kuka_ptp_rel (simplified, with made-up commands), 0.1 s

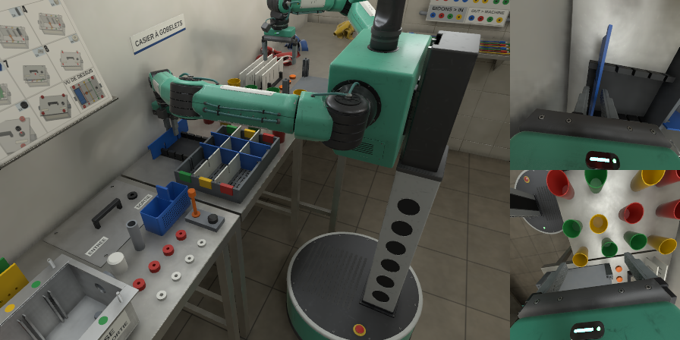R joints 109 55 -91 120 -73 98 -27, 475 -242 1108, -1 0 -100, 100 5 -1, 110. L joints 94 15 -111 56 -75 76 -49, 759 126 908, -1 0 -100, -100 -4 1, 22. Torso joints 623. Base. Camera -105 993 1618, 40 -68 -61, -88 -48 -4

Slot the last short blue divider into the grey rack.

L: PTP_REL {A1 -0.02, A2 -0.11, A3 -0.01, A4 -0.15, A5 0.03, A6 0.07, A7 0.20}
